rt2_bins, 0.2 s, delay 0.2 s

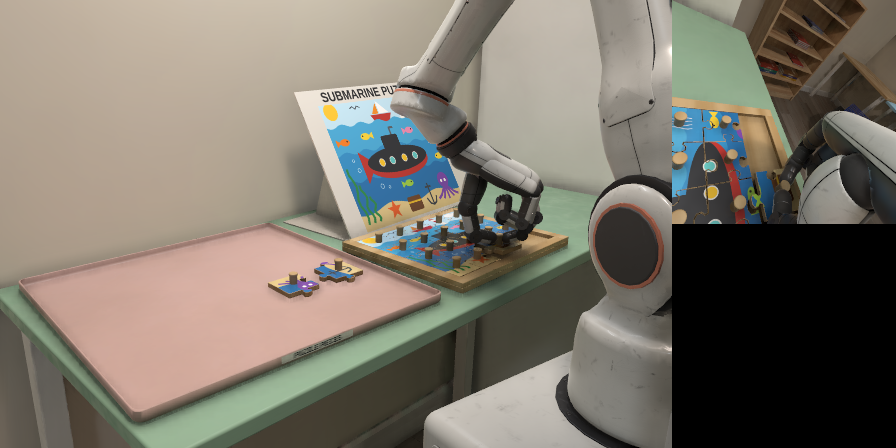R 459 -231 29, -1 -4 -100, -53 -85 4, 0, tips 24 51 154, 26 80 156, 9 64 89, -14 60 80, -31 59 73. Base. Camera -204 538 374, 80 -53 -30, -55 -83 -1

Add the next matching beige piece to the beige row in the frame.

0 128 128 125 128 128 128 254 128 128 128 128 128 128 128 128 128 128 128 128 128 128 128 128 128 128
